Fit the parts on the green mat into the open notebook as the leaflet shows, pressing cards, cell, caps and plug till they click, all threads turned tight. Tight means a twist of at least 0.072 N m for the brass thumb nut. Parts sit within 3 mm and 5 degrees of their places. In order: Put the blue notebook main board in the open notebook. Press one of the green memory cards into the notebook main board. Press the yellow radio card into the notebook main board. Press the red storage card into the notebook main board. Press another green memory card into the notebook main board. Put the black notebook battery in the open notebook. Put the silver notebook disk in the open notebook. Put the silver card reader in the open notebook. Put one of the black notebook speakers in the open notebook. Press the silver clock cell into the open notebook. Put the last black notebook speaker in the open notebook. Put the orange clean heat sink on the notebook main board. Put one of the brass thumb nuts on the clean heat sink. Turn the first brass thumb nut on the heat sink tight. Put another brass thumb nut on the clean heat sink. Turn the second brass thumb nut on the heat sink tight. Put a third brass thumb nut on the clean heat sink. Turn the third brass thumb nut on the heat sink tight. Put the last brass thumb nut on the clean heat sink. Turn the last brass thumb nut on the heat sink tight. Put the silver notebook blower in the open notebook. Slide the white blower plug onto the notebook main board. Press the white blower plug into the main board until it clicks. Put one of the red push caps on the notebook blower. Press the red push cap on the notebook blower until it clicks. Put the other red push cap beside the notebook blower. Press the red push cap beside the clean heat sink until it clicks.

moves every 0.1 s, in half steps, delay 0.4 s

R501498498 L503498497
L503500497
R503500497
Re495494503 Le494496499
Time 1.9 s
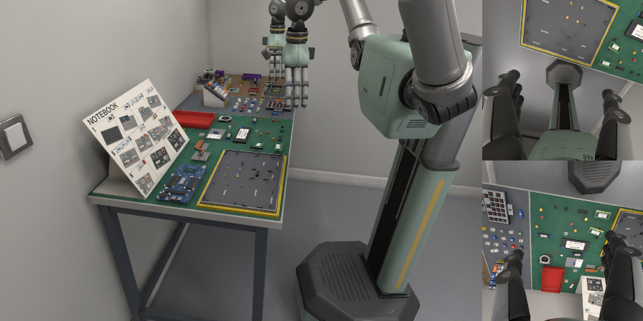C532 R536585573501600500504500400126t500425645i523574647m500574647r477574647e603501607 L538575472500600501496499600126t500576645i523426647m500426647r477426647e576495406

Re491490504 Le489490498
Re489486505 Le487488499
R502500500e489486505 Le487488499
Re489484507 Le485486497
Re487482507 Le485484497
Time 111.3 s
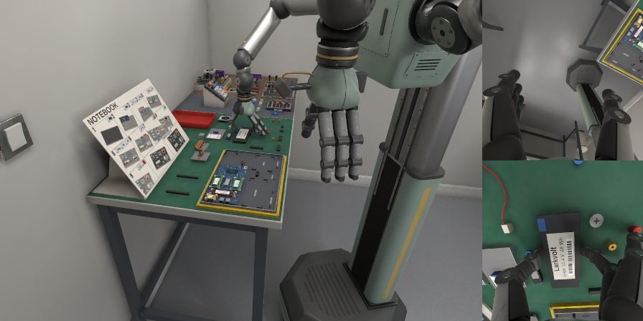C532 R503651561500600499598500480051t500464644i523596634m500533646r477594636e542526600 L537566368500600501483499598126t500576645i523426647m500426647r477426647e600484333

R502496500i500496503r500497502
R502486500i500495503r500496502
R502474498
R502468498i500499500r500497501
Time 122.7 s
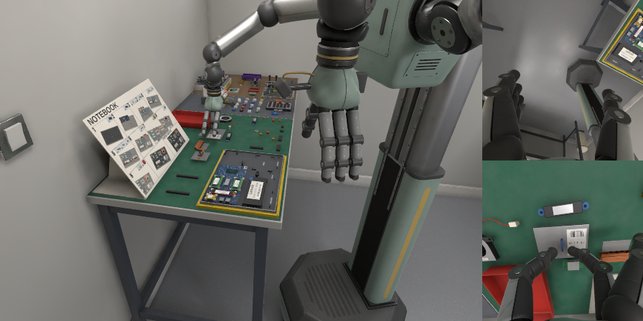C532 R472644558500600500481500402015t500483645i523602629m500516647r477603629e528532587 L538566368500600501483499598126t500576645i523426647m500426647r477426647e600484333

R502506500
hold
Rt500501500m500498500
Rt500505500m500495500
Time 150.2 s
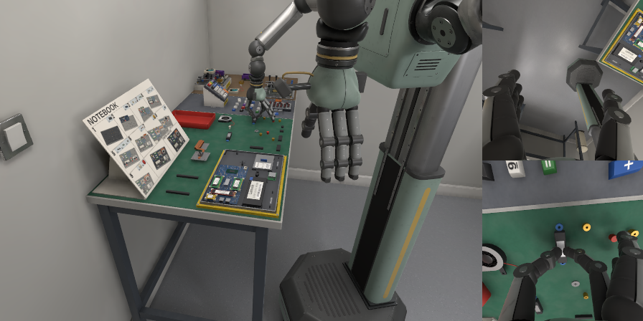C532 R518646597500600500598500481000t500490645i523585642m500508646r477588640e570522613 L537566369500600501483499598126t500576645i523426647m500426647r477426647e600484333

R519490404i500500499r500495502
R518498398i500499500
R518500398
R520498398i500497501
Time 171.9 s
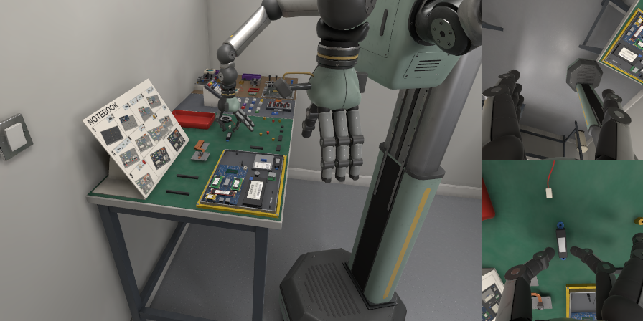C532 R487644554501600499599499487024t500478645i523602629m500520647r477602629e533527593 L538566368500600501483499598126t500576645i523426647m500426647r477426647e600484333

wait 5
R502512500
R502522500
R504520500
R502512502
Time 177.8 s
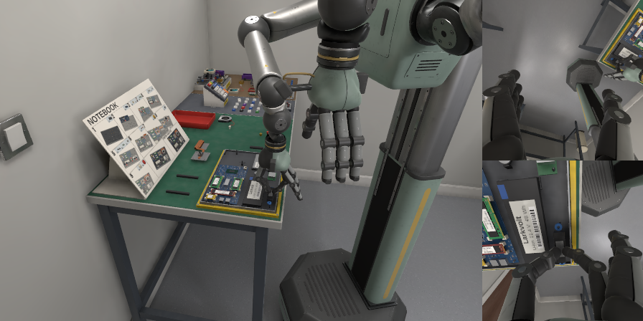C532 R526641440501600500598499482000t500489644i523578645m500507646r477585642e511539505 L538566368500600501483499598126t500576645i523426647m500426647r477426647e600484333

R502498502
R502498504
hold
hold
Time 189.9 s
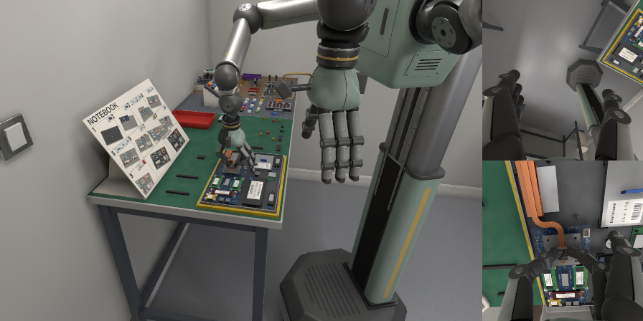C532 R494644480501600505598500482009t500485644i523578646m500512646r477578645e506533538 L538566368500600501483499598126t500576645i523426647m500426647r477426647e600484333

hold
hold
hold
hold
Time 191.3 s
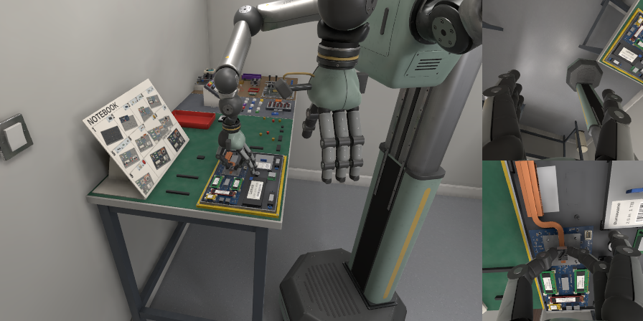C532 R494646480501600505598500482013t500483644i523578646m500514646r477578645e507534537 L538566368500600501483499598126t500576645i523426647m500426647r477426647e600484333

Rt500492501i500516489m500508501r500514492
R502494502t500492501i500513490m500507501r500513491
R502482502t500493501i500509493m500506501r500511492
R500470502t500498500i500507495m500501500r500508493
R502468502t500504500i500502498m500493499r500503497
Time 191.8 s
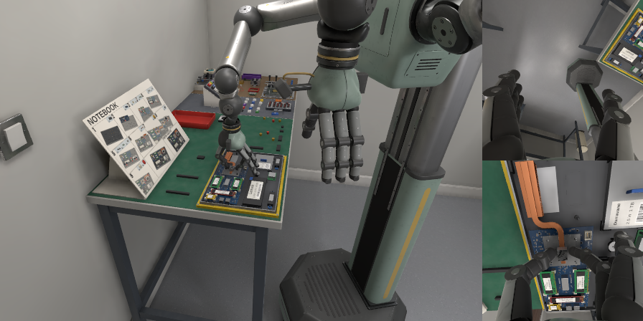C532 R494646480501600505598500482023t500478644i523590639m500519646r477589639e507534538 L538566368500600501483499598126t500576645i523426647m500426647r477426647e600484333

R510470519500508500500t500501500i500502498m500499500r500502498
R519474550498520500500t500504500i500501499m500497500
R528482578498528500500t500504500m500497500e514488581
R535492593498534500500m500497500r500503497e521488588
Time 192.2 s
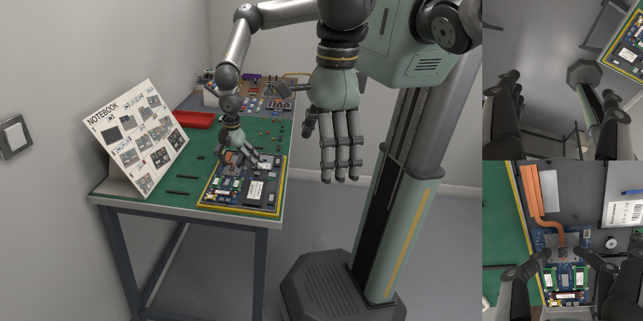C532 R494641480501600505598500482034t500472645i523602630m500525646r477601631e506531539 L538566368500600501483499598126t500576645i523426647m500426647r477426647e600484333

R538498597498536500500t500501500m500501500e529494592
R538498599498538500500t500503500i500498502m500495499r500501499e540502597
R538500599498538500500t500500501i500500501m500499500r500503497e548502596
R538500597500536500500t500501500
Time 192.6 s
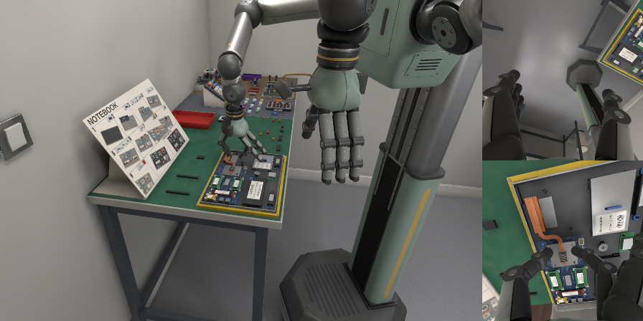C532 R498637492501600504594500467026t500477645i523603629m500520646r477600631e509528555 L538566368500600501483499598126t500576645i523426647m500426647r477426647e600484333

R540500599500538500500t500504499i500498502m500495499r500502498
R540500597498538502500t500501500i500499500m500500501r500503497
R538500597498536502500t500504499i500499500m500495499r500502498
R538500597500536500500t500500501i500502498m500503501r500504496
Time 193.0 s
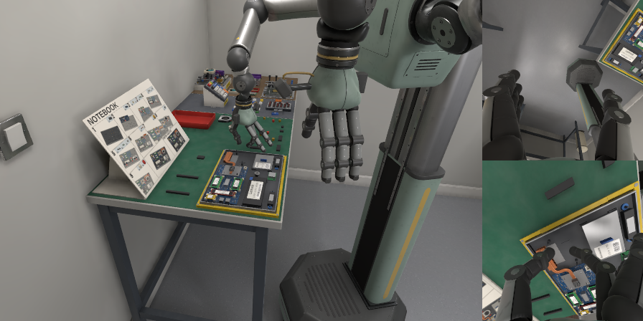C532 R506637513502600502581500441021t500478645i523603629m500518646r477599632e520528577 L538566368500600501483499598126t500576645i523426647m500426647r477426647e600484333

R538500597500536500500
R537498595500536502500i500504496r500504496
R532508583500534502500i500504496
R526522564500526502500
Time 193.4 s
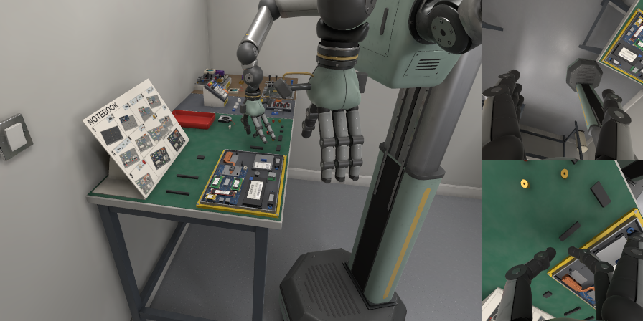C532 R514637535501600501560500420017t500481644i523598633m500515646r477598633e537527596 L538566368500600501483499598126t500576645i523426647m500426647r477426647e600484333

R516536539500516500500i500502498r500506494
R506542518
R503534506
R502514502i500502498r500504496
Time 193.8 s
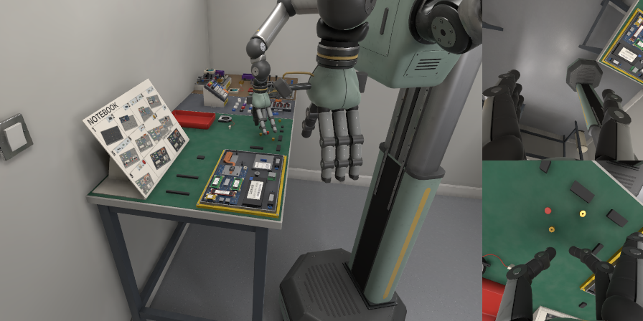C532 R521638554500600500538500407020t500480645i523599632m500518647r477598633e554525607 L538566369500600501483499598126t500576645i523426647m500426647r477426647e600484333

Ri500505496
R504498500
hold
hold
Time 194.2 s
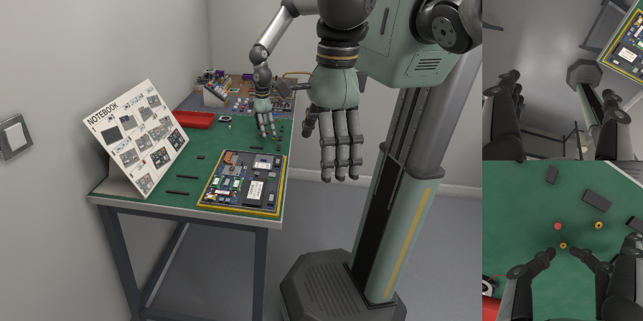C532 R523646558501600500533500406020t500480645i523598634m500518647r477599632e554527607 L537566368500600501483499598126t500576645i523426647m500426647r477426647e600484333

Ri500502498r500504496
R500500498
hold
Ri500503498
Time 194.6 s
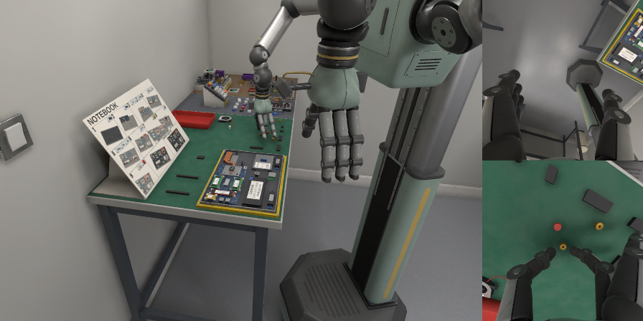C532 R523646558501600500533500406020t500480645i523601631m500518647r477598633e554527607 L538566368500600501483499598126t500576645i523426647m500426647r477426647e600484333

R502498500r500504496
Ri500502498
hold
hold
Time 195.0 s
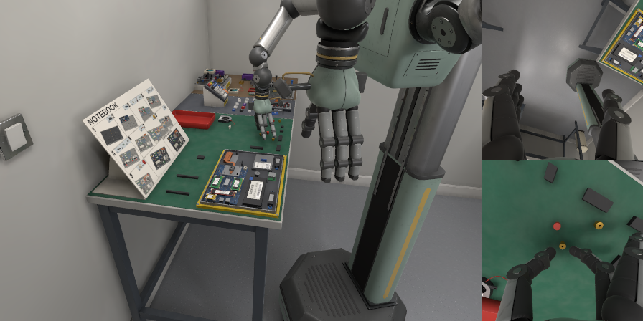C532 R522646557501600500533500406020t500480645i523600631m500518647r477598633e553527607 L538566368500600501483499598126t500576645i523426647m500426647r477426647e600484333

Rr500506494
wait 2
R504510500498500502500r500504496e491498495
R506522499e489504493
R502520498
R502512500
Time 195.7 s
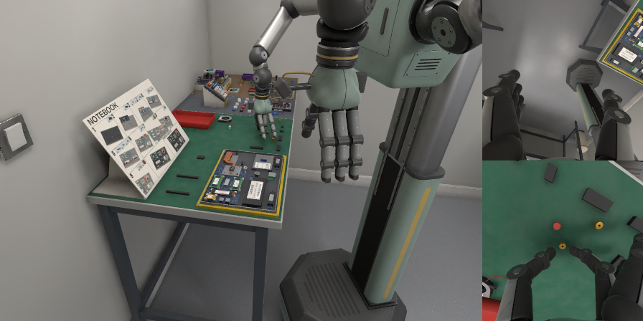C532 R522646557501600500533500406020t500480645i523603629m500518647r477599632e553527607 L538566368500600501483499598126t500576645i523426647m500426647r477426647e600484333

R502506500
Rr500504496
hold
Rt500502500m500498500
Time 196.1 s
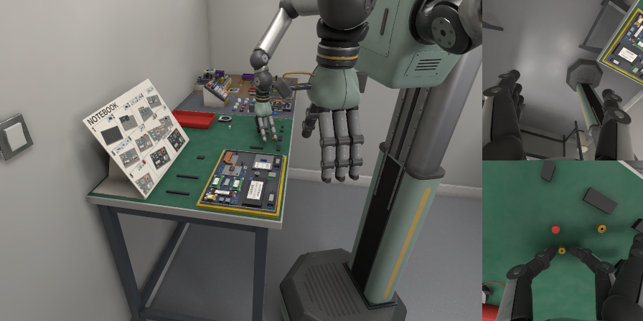C532 R523650557500600499533499406020t500480645i523603629m500518647r477598633e552528606 L538566368500600501483499598126t500576645i523426647m500426647r477426647e600484333

Rt500506500m500495500
hold
Rm500495500
Rt500507499m500495500
Rt500507499m500495500
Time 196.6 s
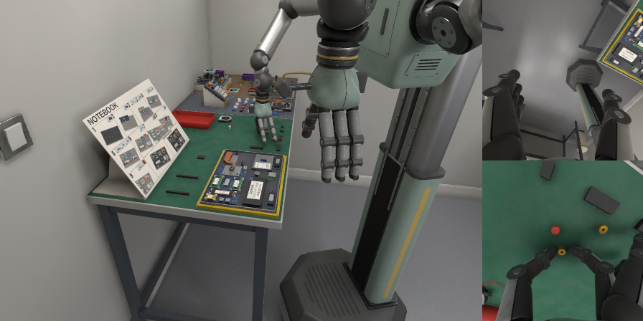C532 R523650557500600500533500406018t500481645i523603629m500517647r477598633e552528606 L538566368500600501483499598126t500576645i523426647m500426647r477426647e600484333

Rt500507499m500495500
Rt500503499m500497499
Rt500506497i500496503m500493496r500502498
Rt500507497i500494505m500492496r500499501
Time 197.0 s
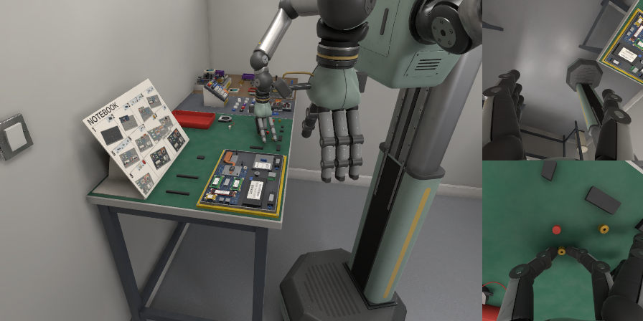C532 R523650558500600500533500406010t500484646i523603629m500512647r477598633e552528606 L538566368500600501483499598126t500576645i523426647m500426647r477426647e600484333

Rt500508497i500494505m500492497r500497503
Ri500494505r500496503
Ri500494505r500496503
Ri500493505r500497502
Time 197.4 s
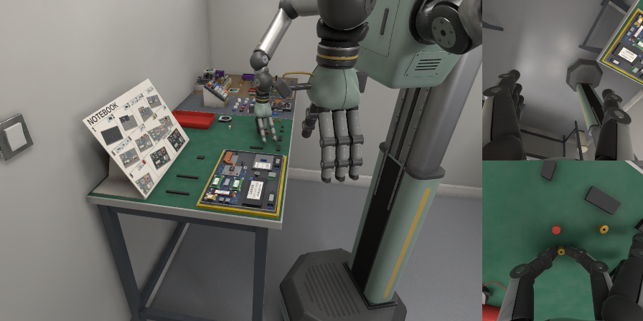C532 R523650558500600500533500406008t500484645i523600631m500510646r477597634e552528606 L538566368500600501483499598126t500576645i523426647m500426647r477426647e600484333

Ri500493504r500497502
R504498498
R504488498i500494503r500497502
R502476500i500494503r500497502
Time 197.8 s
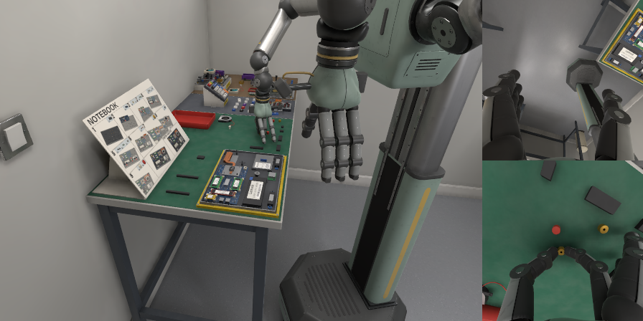C532 R523650558500600500533500406007t500484645i523593637m500510646r477593637e552528606 L538566368500600501483499598126t500576645i523426647m500426647r477426647e600484333

R502456498
R499442494500498500500
R493446469500490500500
R484462441500480500500
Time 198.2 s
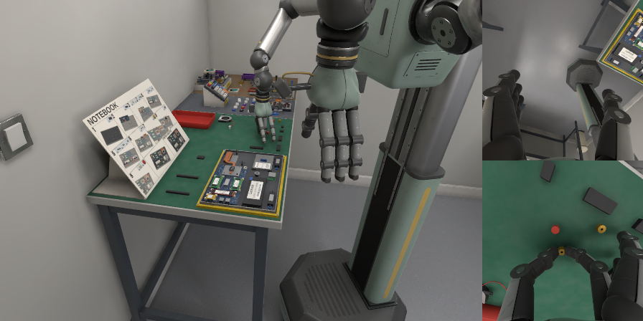C532 R523648557500600499533500406007t500485645i523585641m500510647r477590639e553527606 L537566368500600501483499598126t500576645i523426647m500426647r477426647e600484333

R476480418500470500500
R472494404500466498500e405510437
R472500398500464498500e403508429
R472498398500464500500e410510420
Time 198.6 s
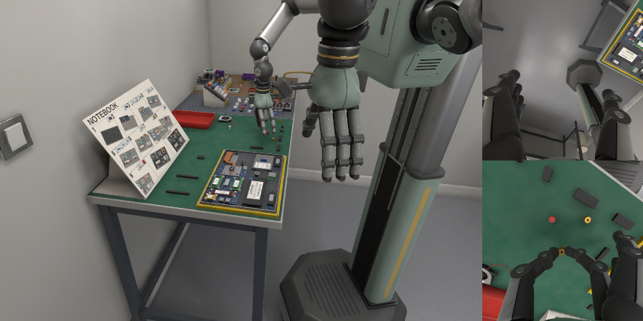C532 R521637551499600499541499409007t500485645i523583642m500510647r477588640e551525606 L538565369500600501483499598126t500576645i523426647m500426647r477426647e600484333

R476498400500464502500i500499501m500491496r500499501e420512418
R474498398500466502500e425512413
R474498400500466500500e433508410
R472498400500464500500r500503498e440508405
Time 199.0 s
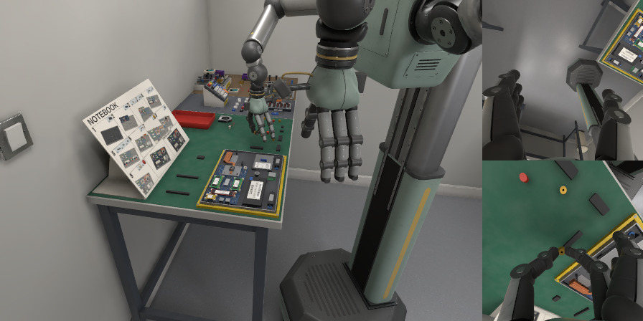C532 R515637529501600499564499423007t500485645i523583642m500510647r477588640e531527591 L537566368500600501483499598126t500576645i523426647m500426647r477426647e600484333

R472498400498464500500e448504403
R474498400498466500500
R472498400500466500500
R472500402500464500500
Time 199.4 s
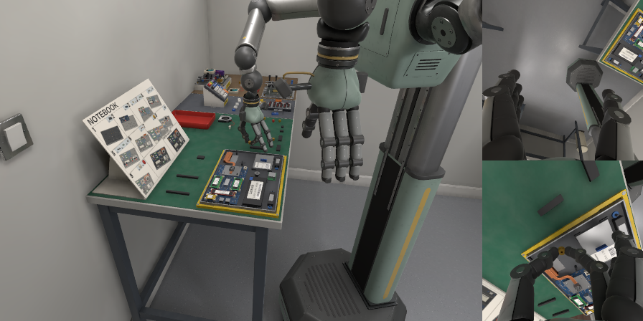C532 R508637507500600500582500443007t500485645i523582643m500510647r477588641e516529571 L538566368500600501483499598126t500576645i523426647m500426647r477426647e600484333

R475502410498466500500
R480506424498470502500
R487520449498480502500
R494530479
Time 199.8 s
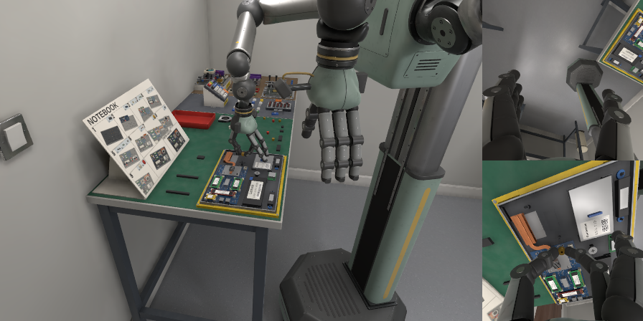C532 R502637484501600500594499467007t500485645i523582643m500510647r477591639e508530549 L538566368500600501483499598126t500576645i523426647m500426647r477426647e600484333

R500522496500498500500
hold
hold
hold
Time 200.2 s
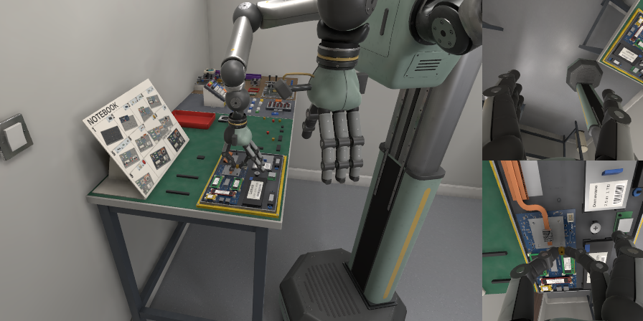C532 R498641472501600499598499482007t500485645i523582643m500510647r477591639e506533537 L538566368500600501483499598126t500576645i523426647m500426647r477426647e600484333

hold
hold
hold
R501498506
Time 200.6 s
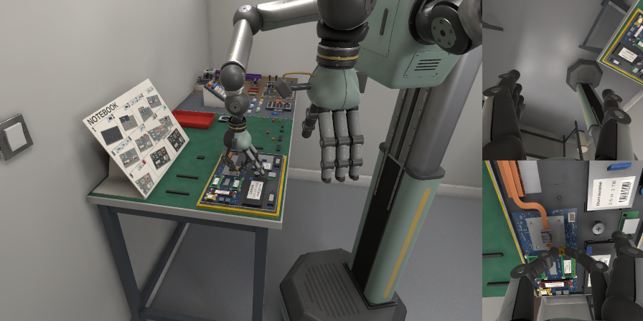C532 R499642472501600499598499482007t500485645i523582643m500510647r477591639e506533536 L538566368500600501483499598126t500576645i523426647m500426647r477426647e600484333

hold
hold
hold
hold
hold
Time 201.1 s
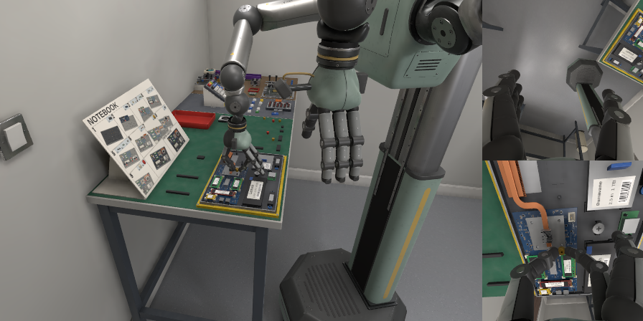C532 R498642472501600499598499482007t500485645i523582643m500510647r477591639e506533537 L538566368500600501483499598126t500576645i523426647m500426647r477426647e600484333

hold
R504504500
R504510500
R502510502
R500508502
R500506502
R502504504
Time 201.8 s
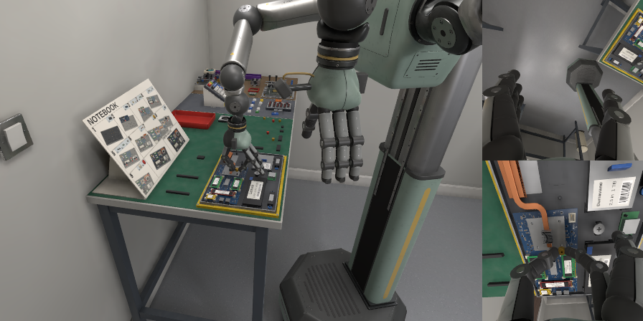C532 R499643472501600499598499482007t500485645i523582643m500510647r477591639e506534536 L538566368500600501483499598126t500576645i523426647m500426647r477426647e600484333

R502502504
hold
hold
hold
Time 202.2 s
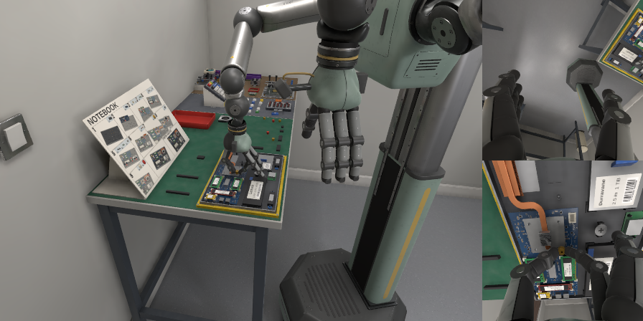C532 R499645472501600499598499482007t500485645i523582643m500510647r477591639e507535536 L538566368500600501483499598126t500576645i523426647m500426647r477426647e600484333

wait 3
Rt500503499m500495498
Rt500501500m500499500
Rt500499500m500501500
hold
R502500502t500499500m500501500
Rt500499500m500501500
Rt500497500m500503500
hold
Rt500496500m500502500
hold
R500494502t500497500
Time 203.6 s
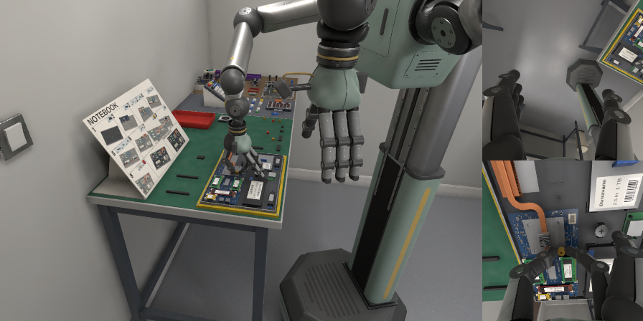C532 R499645472501600499598499482011t500483645i523582643m500512647r477591639e507535536 L538566368500600501483499598126t500576645i523426647m500426647r477426647e600484333

R500486502t500497500
R500482504t500504500i500521486m500497500r500512490
R500482504
R500486502500476500500m500495500e495478490
